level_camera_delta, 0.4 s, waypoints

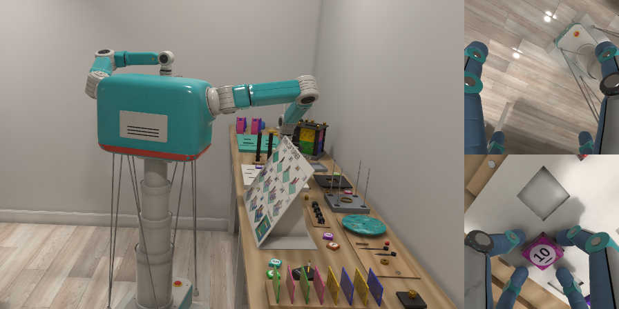R 279 628 1950, -1 100 1, -100 -1 -3, 48, tips 0 -30 123, 29 0 123, 0 31 123, -30 0 123. L -303 388 2100, 0 100 0, 96 0 -28, 126, tips 0 73 123, 73 0 123, 0 -73 123, -73 0 123. Base. Camera 665, 2 29 96, 100 -6 0

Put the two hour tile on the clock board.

R495413515500500500484t500503500i499500500m500496501r502500501 L500500500
